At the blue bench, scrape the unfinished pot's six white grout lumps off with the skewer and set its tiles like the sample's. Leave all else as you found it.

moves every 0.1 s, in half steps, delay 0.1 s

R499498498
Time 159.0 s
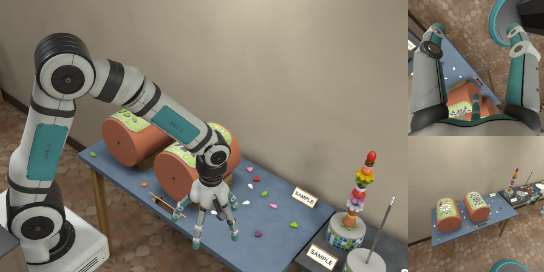C537 R515734467500600500421500562158t500410647i585472647m553573647r447573647l415472647e443605440

R496498501t500504500i496501500m498497500r502497500l504501500
R494498505498498501500t500507500i493502500m496494500r504494500l507502500
R481498518497494503500t500510500i491503500m494492500r506492500l509503500
R466498537497492505500t500510500i490503500m494491500r506491500l510503500
R444496555494486508500t500509500i490504500m494491500r506491500l510504500
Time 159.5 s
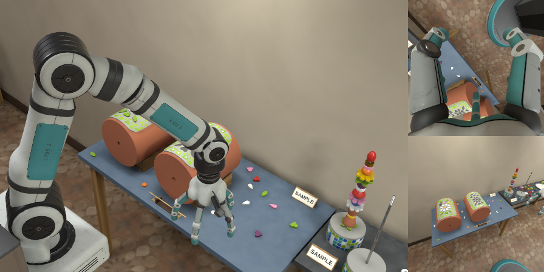C537 R512734470498600498420500560147t500419647i577475647m548566647r452566647l423475647e442605441

R428494570489482509500t500507500i490504500m494491500r506491500l510504500
R421492580486480509500t500505500i490504500m493491500r507491500l510504500
R416492583488478507500t500505500i490503500m493491500r507491500l510503500
R415490582488478505500t500506500i489503500m493491500r507491500l510503500
R413488580491478502500t500507500i489503500m493491500r507491500l511503500
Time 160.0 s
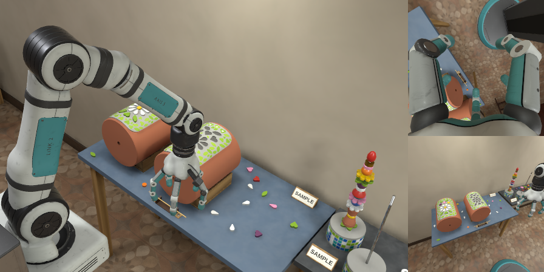C537 R492733489493599487411500545118t500429647i562480647m538552647r462552647l438480647e438604447

R412488579493478501500t500508500i489503500m493491500r507491500l511503500
R409488579493480501500t500509500i489504500m493491500r507491500l511503500
R408486577495480497500t500509500i489504500m493490500r507490500l511504500
R409486576496478495500t500509500i489504500m493490500r507490500l511504500
R408484574498478494500t500509500i494502500m497495500r503495500l510504500
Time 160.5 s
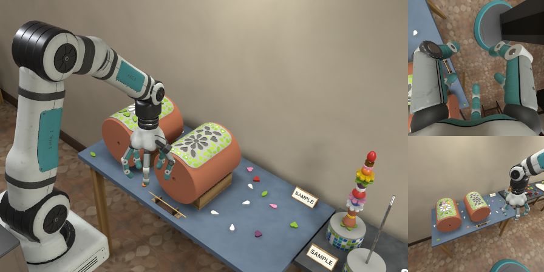C537 R468729511499598478404505526087t500442647i547485647m528539647r472539647l453485647e431605454

R407484573501478492500t500510500i495502500m497496500r503496500l505502500
R406484571502478490500t500510500i496501500m498497500r502497500l504501500
R404482570505478491500t500511500
R404482570507478489500t500509498i485505496m491488496r509488496l514504496
R403480568509478489500t500502500i499500500m499499500r501499500l501500500
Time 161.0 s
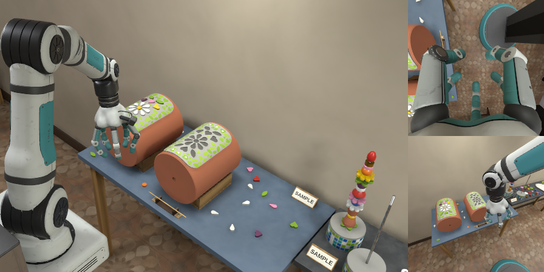C537 R443725531513597480401515505067t500457647i539487647m524533647r476533647l461487647e423606460

R402480567511478488500t500502500i499500500m500500499r500500499l500500499
R402478564514478488500t500500501i506498501m504505501r496505501l494498501
R401480562515478487500t500501500
R403478558518478487500
R413480552517480489500
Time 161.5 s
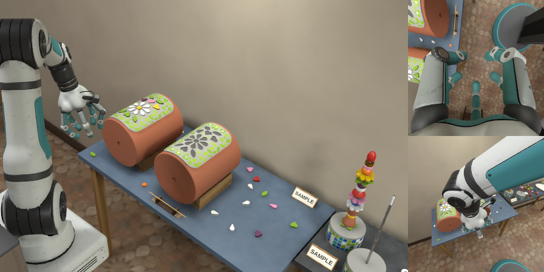C537 R416720549528596495405527487064t500460647i538488646m524532646r476532646l462488646e413608465

R430484541514484491500
R454488526510490497500
R476492512507494499500
R491496505
hold
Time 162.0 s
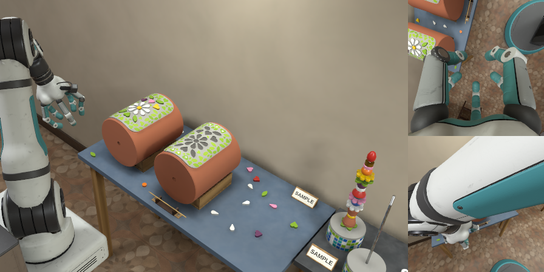C537 R402717558533594507408534480065t500460647i539487646m524532646r476532646l462487646e407609467

hold
R502498496
hold
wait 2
R503496495
hold
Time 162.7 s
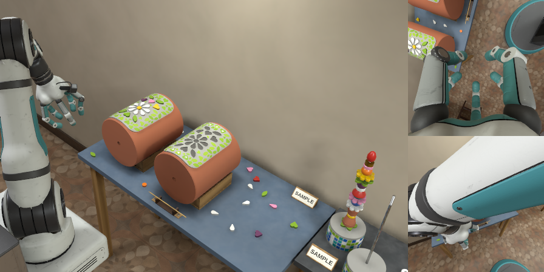C537 R402717558533594507408534480065t500460647i539487646m524532646r476532646l462487646e407609467

hold
hold
B501499500
B505494499
B511484498
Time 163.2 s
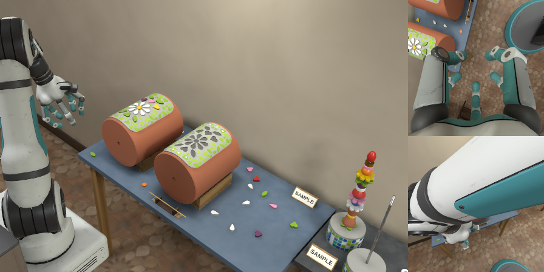C537 R403717558533594507408534480065t500460647i539487646m524532646r476532646l462487646e407609467

B519473497
B527463496
B532456494
B536451494
B537449494
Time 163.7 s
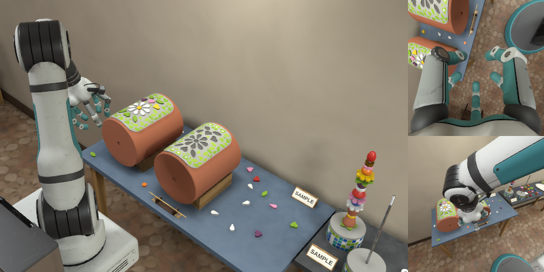C537 R427717557533594507408534482065t500460647i539487646m524532646r476532646l462487646e427609466

B537449494
B535451494
R497498497 B531456494
B526464495
B519473496
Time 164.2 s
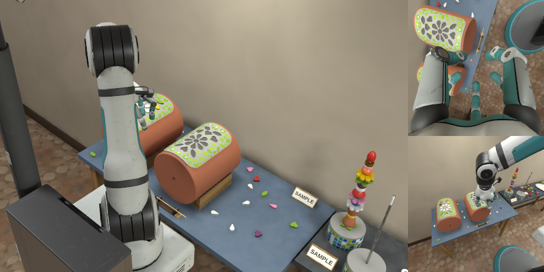C537 R462717555533594506407534484065t500460647i539487646m524532646r476532646l462487646e460609464

B512483498
hold
hold
hold
hold
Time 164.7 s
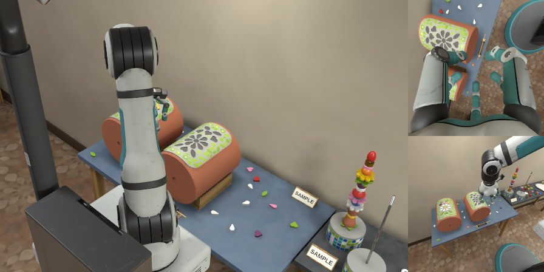C537 R469717554534594506407534484065t500460647i539487646m524532646r476532646l462487646e470609463

hold
hold
hold
hold
R500498497
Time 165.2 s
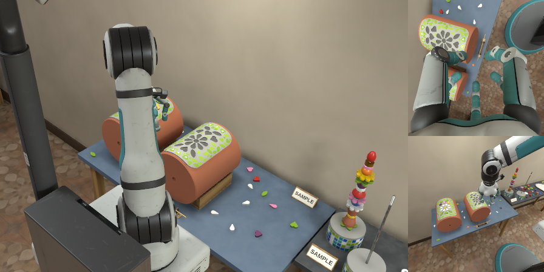C537 R470717554533594506407534484065t500460647i539487646m524532646r476532646l462487646e470609463

R500502497
R502512496e498514501
R500526497e498530501
R500538497e498542501
R500546497e498546504
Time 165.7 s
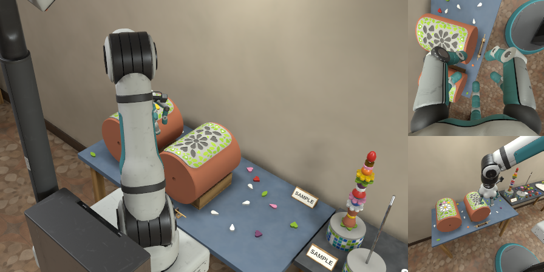C537 R470721554533594506407534484065t500460647i539487646m524532646r476532646l462487646e470612463

R500550497e499546506
R502546499e499544506
R502538499e500542503
R500536497e500542500
R500540497e498544501
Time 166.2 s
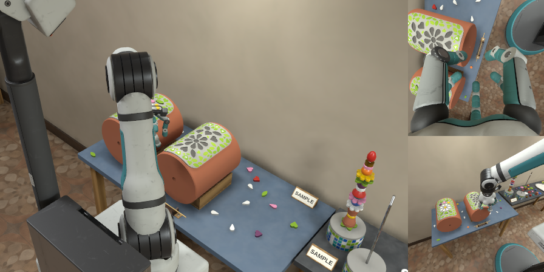C537 R470734554534594506407534484065t500460647i539487646m524532646r476532646l462487646e470624464

R500542497e498544501
R500542497e500544503
R500540497e498542501
R500536497e498542501
R500538497e498542501
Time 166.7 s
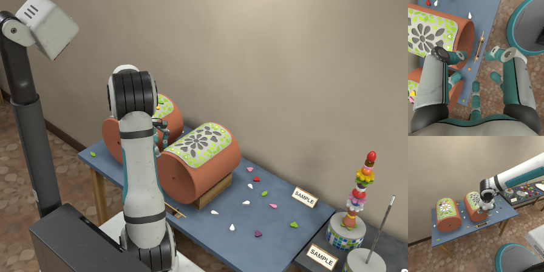C537 R470746554534594506407534484065t500460647i539487646m524532646r476532646l462487646e470635464

R500536497e500542500
R502526499e500540497
R502510499e500524497
hold
hold
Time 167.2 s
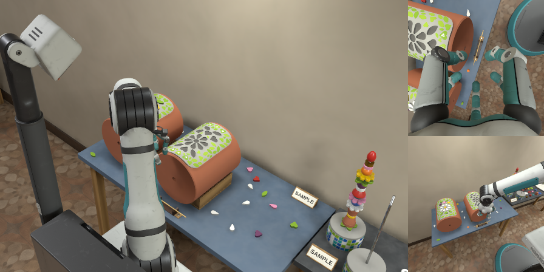C537 R470752554533594506407534484065t500460647i539487646m524532646r476532646l462487646e470645463

hold
hold
R502504496500498500500
R502512496500496500500
R506532495499492498500
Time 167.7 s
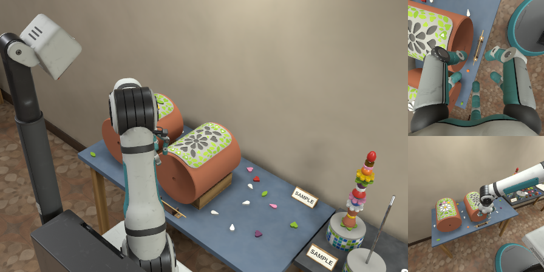C537 R470753554533594506407534483065t500460647i539487646m524532646r476532646l462487646e470644463

R509552492499484498500
R512574490497476500500
R514590488497472500500
R515600487497468500500
R516602484496464501500
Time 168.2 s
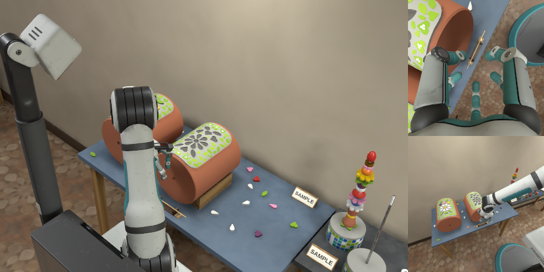C537 R473772553533594510413534465065t500460647i539487646m524532646r476532646l462487646e469647468

R516602484497464503500
R516600484498464504500
R517596486499462506500
R519590489499464508500
R520574493501472507500
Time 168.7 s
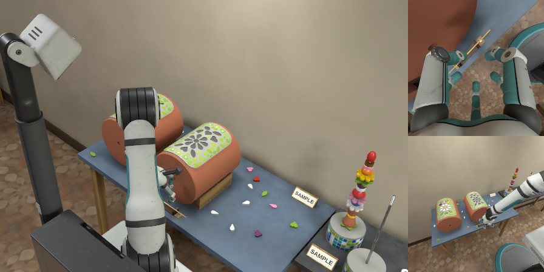C537 R477799550525595517429530436065t500460647i539487646m524532646r476532646l462487646e470654480

R520554499502480506500
R513530500502488506500
R507512499501494504500
hold
hold
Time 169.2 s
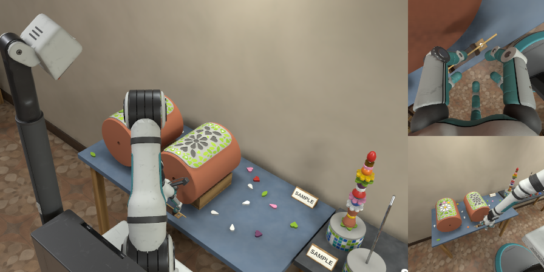C537 R480810550517596521437527427065t500460647i539487646m524532646r476532646l462487646e473660487

hold
R502498499
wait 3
R500506503502500499500
R499514506
R501522507
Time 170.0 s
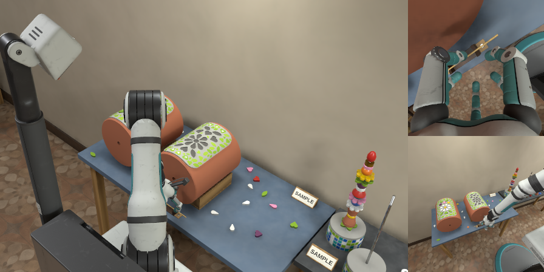C537 R480811550518596521437528427065t500460647i539487646m524532646r476532646l462487646e473661488

R504526507
R506528508
R507524505
R504516502
R503510500
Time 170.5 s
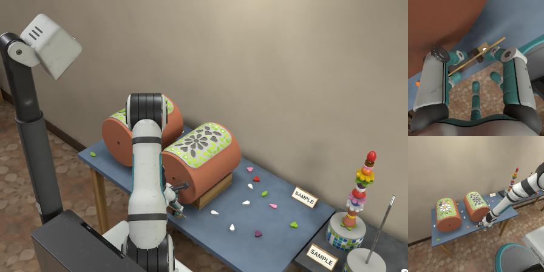C537 R481818553518596521437528427065t500460647i539487646m524532646r476532646l462487646e474666493

R500504500
hold
hold
hold
Rt500513502
Rt500514502
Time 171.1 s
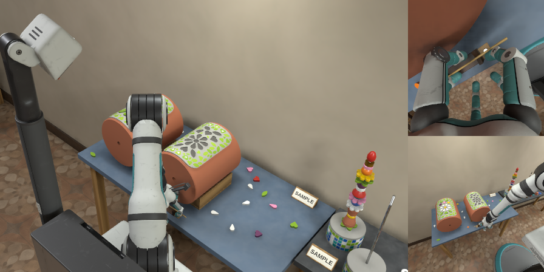C537 R481819553518596521437528427065t500460647i539487646m524532646r476532646l462487646e474668494

Rt500522495
Rt500531482
Rt500533478
Rt500532477
Rt500530475
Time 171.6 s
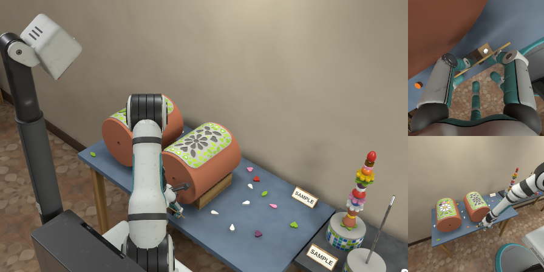C537 R481819553518596521437528428053t500478645i538495645m524532646r476532646l462495645e474668494

Rt500529475
Rt500529475
Rt500528474
hold
hold
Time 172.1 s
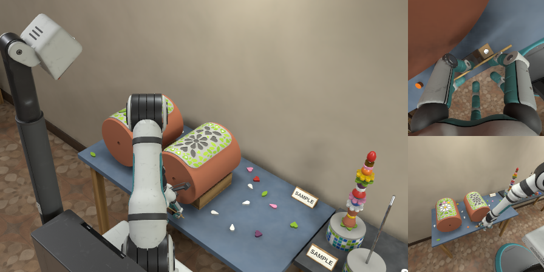C537 R481819553518596521437528428050t500482642i538499644m524532646r476532646l462500644e474667494

R499496496
R499492496
R496478495
R489462493500504497500
R475438498505514493500
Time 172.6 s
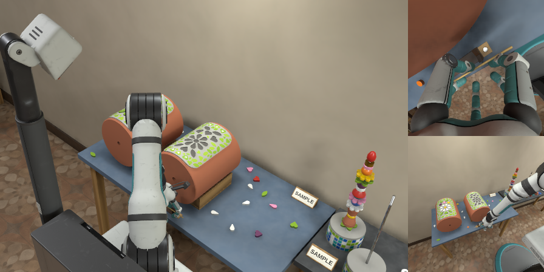C537 R481816553518596521437528428049t500484640i537502644m524532646r476532646l463502644e473666493

R464416507511526491500
R462400516518534490500
R464394525522538489500
R469394531526540491500
R474394535529542491500
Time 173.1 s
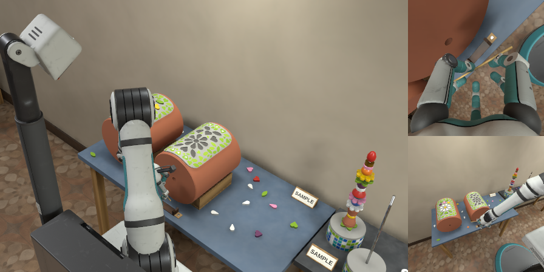C537 R472792557533590528423543452049t500484640i537502644m524532646r476532646l463502644e467655480

R484398540532546494500
R493402542536548496500
R509412545538552499500
R522424545538554502500
R519456529525536502500
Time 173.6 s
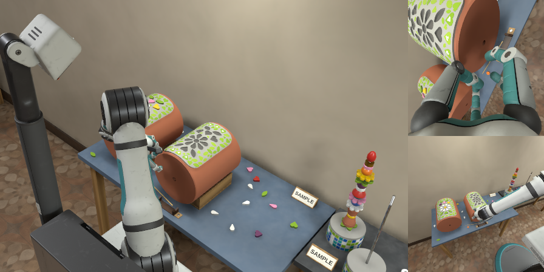C537 R471766569550579536415552506044t500510617i538488646m524532646r476532646l462488646e464650472

R509484508510514499500
hold
hold
R500498497500500500500
hold
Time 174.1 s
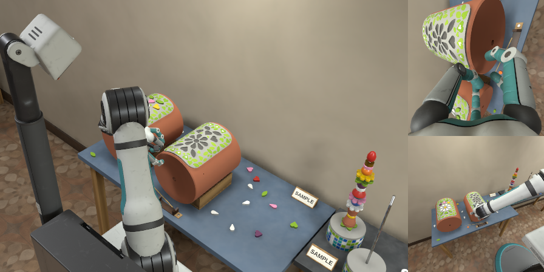C537 R472762571554576536416551519044t500509617i538488646m524532646r476532646l462487646e464651473

hold
R501500494498500501500
R499502490497500503500
R496508477490502506500
R495516463481504511500
R495526450473506517500
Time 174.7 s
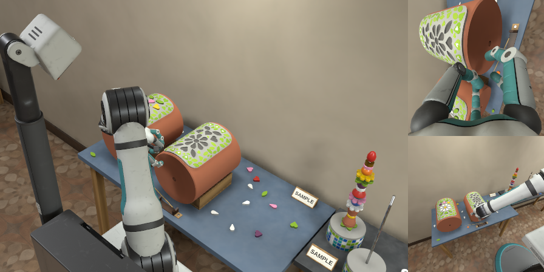C537 R472764569552579532415549518044t500509617i538488646m524532646r476532646l462487646e464650473

R495536441467506523500
R497542437462508526500
R499544436462508529500
R499544436464508532500
R499544436467508533500
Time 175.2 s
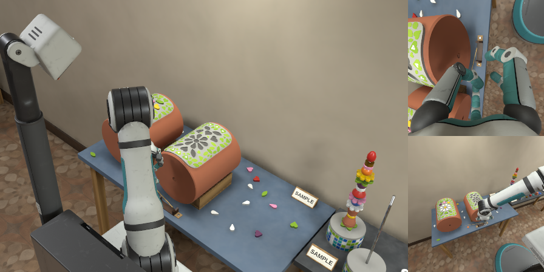C537 R470774553536593503407535510044t500509617i538488646m524532646r476532646l462487646e467651474

R497544437469508534500
R497542440470508536500
R497534450477506532500
R496524461485504526500
R497514474490504516500
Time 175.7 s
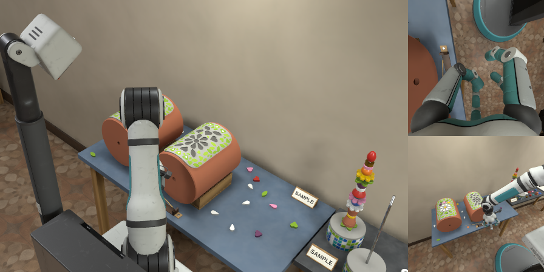C537 R469786537505597476401508511044t500509617i538488646m524533646r476532646l462487646e473654479

R498506486494502508500
R501502494
hold
hold
hold
